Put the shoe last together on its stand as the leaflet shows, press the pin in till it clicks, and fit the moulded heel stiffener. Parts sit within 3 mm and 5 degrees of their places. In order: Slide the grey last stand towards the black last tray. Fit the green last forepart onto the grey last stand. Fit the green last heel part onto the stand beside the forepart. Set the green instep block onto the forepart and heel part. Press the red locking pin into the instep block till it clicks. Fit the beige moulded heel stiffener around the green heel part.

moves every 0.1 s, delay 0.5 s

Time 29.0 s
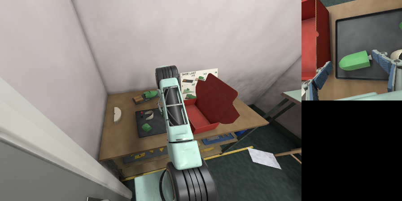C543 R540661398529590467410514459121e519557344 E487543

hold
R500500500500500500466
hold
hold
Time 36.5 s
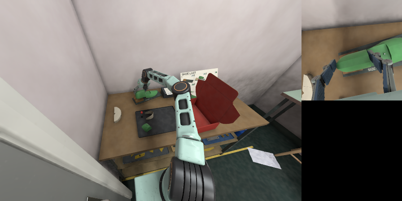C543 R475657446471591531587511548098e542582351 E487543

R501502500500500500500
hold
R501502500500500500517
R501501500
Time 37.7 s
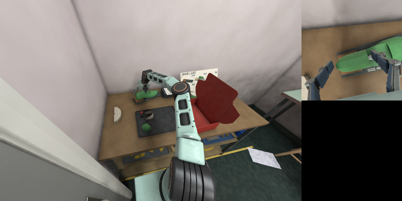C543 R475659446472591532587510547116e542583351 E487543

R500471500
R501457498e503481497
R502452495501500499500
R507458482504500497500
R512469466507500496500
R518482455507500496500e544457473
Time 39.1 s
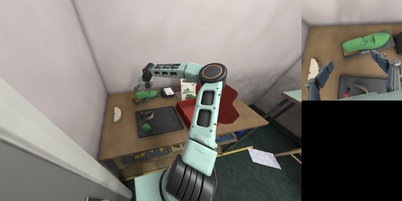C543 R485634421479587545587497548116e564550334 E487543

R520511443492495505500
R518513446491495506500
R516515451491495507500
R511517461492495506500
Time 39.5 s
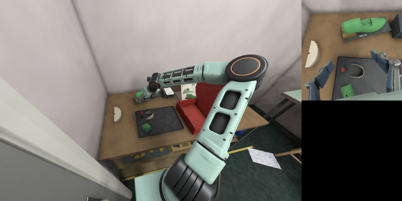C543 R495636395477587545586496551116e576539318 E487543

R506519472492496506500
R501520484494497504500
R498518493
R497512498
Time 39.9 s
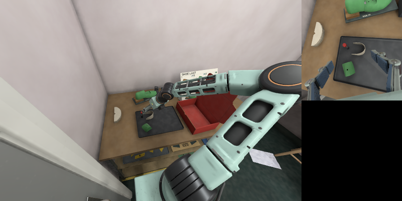C543 R504641370469588535582507556116e590538302 E487543

hold
hold
hold
R499500500500500500460
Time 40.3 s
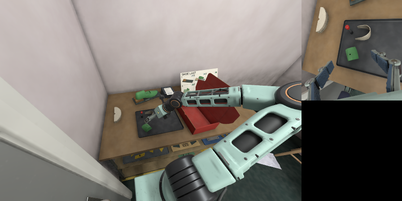C543 R507649357460589523578520559116e600547296 E487543

R494501497499500500460
R490502494499500500460e496499507
R492501496500500500466
hold
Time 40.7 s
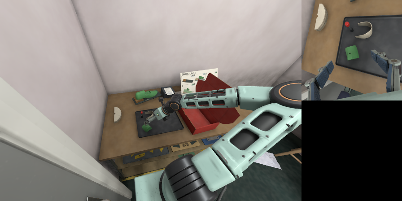C543 R506652356460589522578520560116e600548298 E487543

hold
R500500500
hold
hold
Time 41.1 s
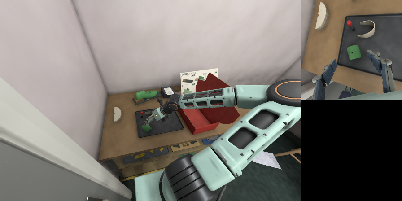C543 R504652355460589522578521559089e599548300 E487543

R498515501
R496529503e495511521
R495532504e496517523
R496528502e498519520
R496523501500501500500
R495518501
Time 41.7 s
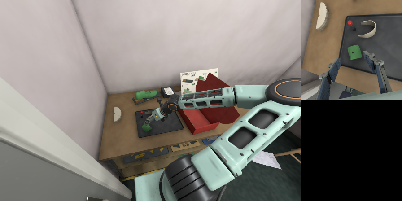C543 R503652355460589522578521559074e598547300 E487543

R496514501
R497511501
R498507500
R499504500
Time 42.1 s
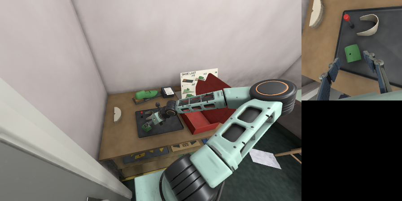C543 R502665356459589522578521560074e596554309 E487543

R499502500
hold
hold
hold
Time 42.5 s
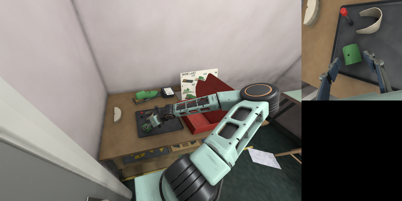C543 R500672356459589522578521559074e596560314 E487543

R500500500500500500466
hold
hold
hold
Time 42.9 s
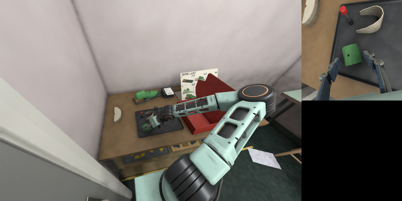C543 R499673356459589522578521559074e596562315 E487543

hold
hold
hold
hold
R500489500
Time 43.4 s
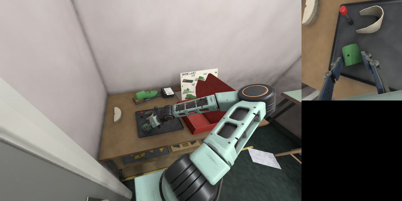C543 R499673356459589522578521559053e596562315 E487543

R501477501e497478489
R504470503499504499500e495472486
R508467509497509499500e493471485
R513467521495515498500e491473488
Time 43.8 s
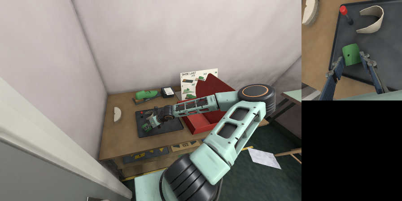C543 R499673356459589522578521559051e596562315 E487543

R516468533494520497500e488478495
R515472544494524496500e484484505
R513476551495526496500e478487514
R509481554496526497500
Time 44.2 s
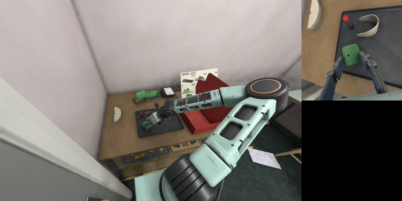C543 R501663358462589523581521555051e595553311 E487543

R507484557497526497500
R504488557498526496500
R500489559500527496500e462501532
R496491559501527497500e461506532
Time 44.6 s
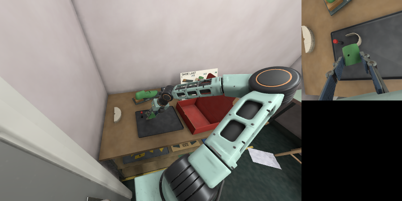C543 R507649374474593526595520525051e589543309 E487543

R494494558502527497500e457510533
R491496557503526497500e454516533
R487498557505526497500e449521532
R483503556506526497500e444528531
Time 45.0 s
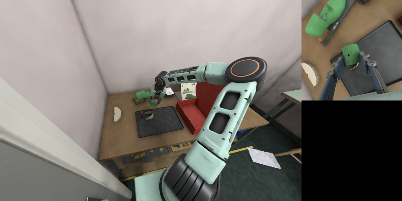C543 R510643399490595528598515484051e576541320 E487543

R480507554507526497500e439535528
R479512547507523497500
R479516538507520498500
R483519526507516498500
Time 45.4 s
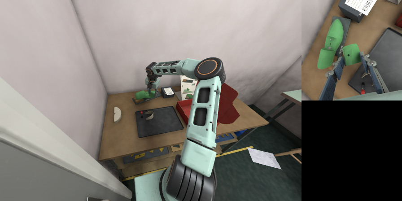C543 R506639424506595532584512447051e558547335 E487543

R488521516506512498500
R493520509504506499500
R497517504
R500509501
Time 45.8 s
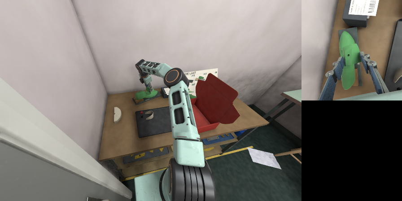C543 R496642446521592534559516421051e531562347 E487543

hold
hold
hold
hold
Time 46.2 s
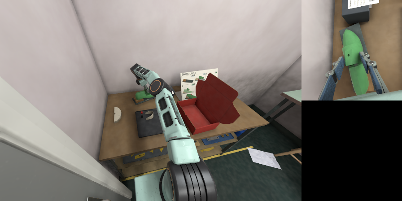C543 R491650452527589537548521415051e514577349 E487543

R498501500501501499500
R496502499502501498500
R495502498503501498500
R495501498
R497503499500500499500
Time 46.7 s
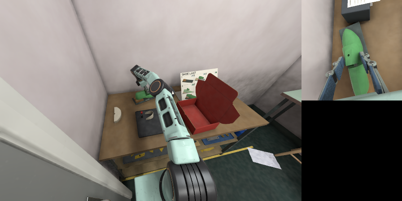C543 R491651452527589537548521415051e514577350 E487543

R497505499
R498505499
R499504499
R500505500
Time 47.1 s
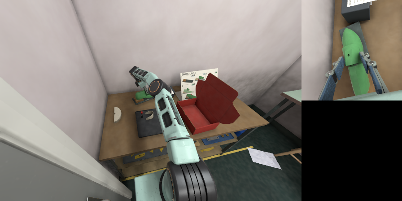C543 R490652452530587539547522415051e513577349 E487543

R501505500
R501505500
R500505500
R500506500
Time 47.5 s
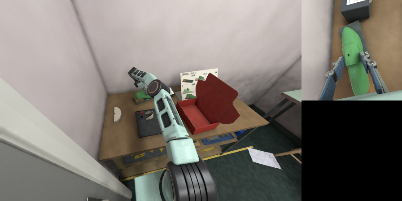C543 R489654451530587539548522415051e512578349 E487543

R500505500
hold
hold
R500501500500500500517
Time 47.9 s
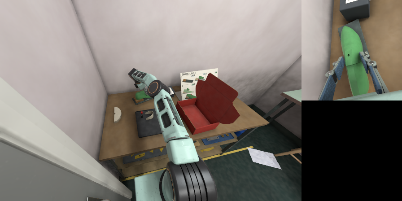C543 R489656451530587540548522415051e512579350 E487543

R500500500
hold
hold
hold
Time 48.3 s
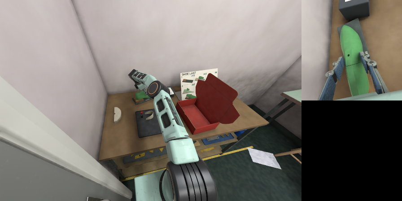C543 R489657452530587540548522415051e512580350 E487543

hold
hold
hold
R500488500
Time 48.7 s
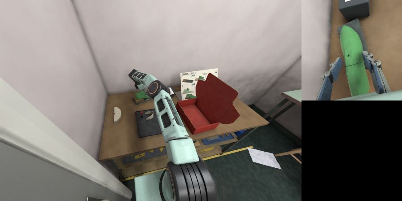C543 R489657452530587540548522415068e512579350 E487543

R500475500
R498464499501501502500
R495460496503502506500e516471498
R488460489506505512500e531458493
R483465479507508518500e538451488
R479471465506510522500e544449481
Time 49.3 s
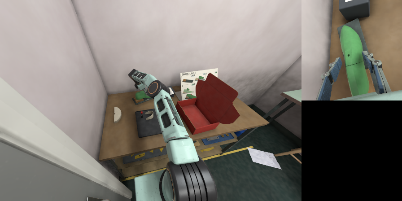C543 R489655451530587540548522415068e512578349 E487543

R479478453505511524500e546449475
R485486445502512525500e546454470
R492492441499512527500e545460467
R500499439496512527500e545467465
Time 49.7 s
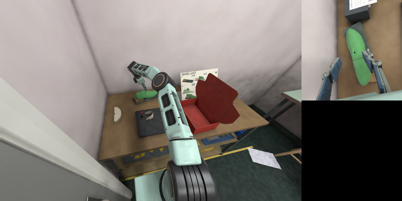C543 R486639449523587543542531415068e519565347 E487543

R506503439492512526500
R512508442489511526500
R518512445486511525500
R523517452484510523500
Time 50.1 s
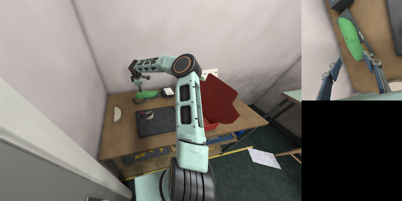C543 R478630430499587549513549414068e539542337 E487543

R524521463484508520500e564534488
R518524477486506516500
R512524488488504512500
R505521496491503508500
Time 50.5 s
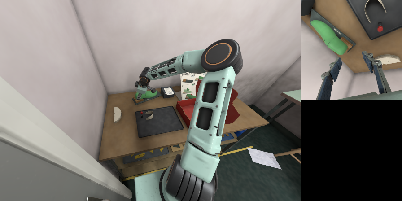C543 R481632403474586544479540411068e557529321 E487543

R501517500
R499511500
hold
R500500500500500500500
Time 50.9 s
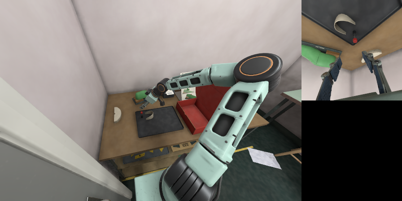C543 R490641386454583530459511409068e580539314 E487543

hold
R499501500500500500472
R494510501
R488520501
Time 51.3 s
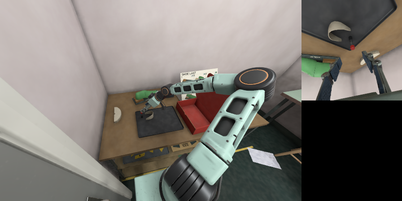C543 R491648385448582525457500410068e586548317 E487543

R487523500
R490520500
R493516501
R496512501
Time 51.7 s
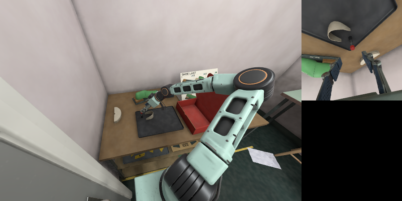C543 R491649385448582525457500410063e586548317 E487543

R498508501
R499505501
hold
hold
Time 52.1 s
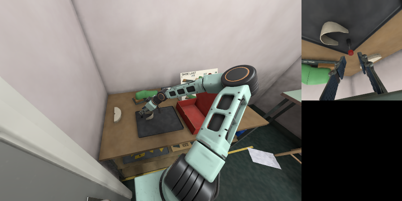C543 R486658385448582525457500410040e579549324 E487543

hold
R499500499499500500468
hold
hold
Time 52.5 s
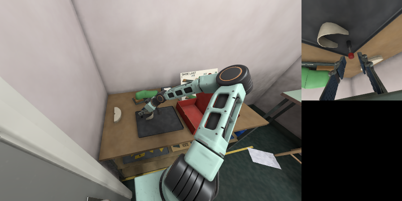C543 R485661385448582525457500410040e577550326 E487543

hold
hold
hold
hold
hold
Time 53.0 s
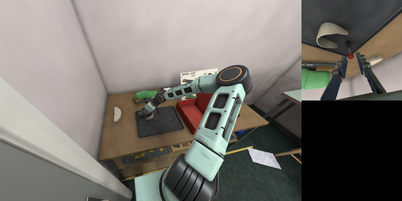C543 R485661385448582524457500410025e577550326 E487543

R500487500e506497494
R501473500e508492488
R503464501501503499500e504481483
R505460503501507498500e496471479
R512460509501513497500e482457475
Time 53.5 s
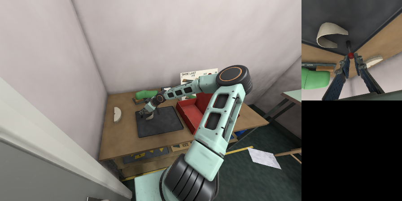C543 R485661385448582524457500410016e577550326 E487543

R520463518501520496500e467449473
R525468530502525496500e457454478
R527471543502529497500
R525474551502530498500
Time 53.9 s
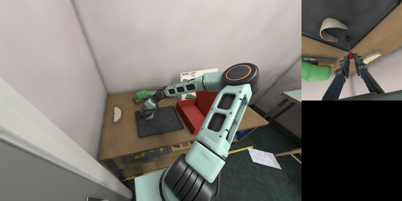C543 R485651386449582526455501411016e578545322 E487543

R520478556502529499500
R513482560502529500500e458500519
R507487561502528501500e463511528
R500492563502528502500e462521535
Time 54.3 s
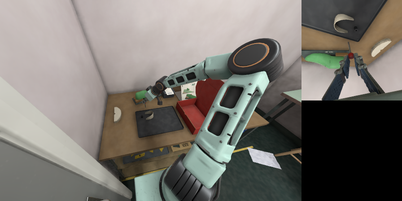C543 R493635394463584541432506427016e566525311 E487543

R492498562501528503500e460531540
R485507557501527503500e458539541
R480515548501524503500
R482521531501519502500
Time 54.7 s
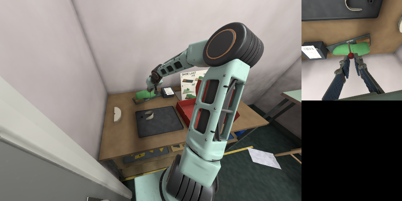C543 R502624418485583554407508464016e548521314 E487543

R485523518500514502500
R491522509500508501500
R496519504500503500500
R499511501
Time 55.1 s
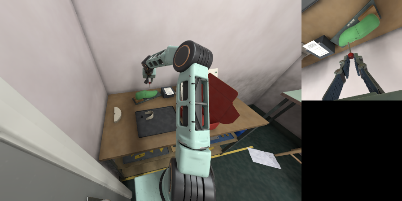C543 R499622444505582557400503505016e532534331 E487543

R500504499500500500500
hold
hold
hold
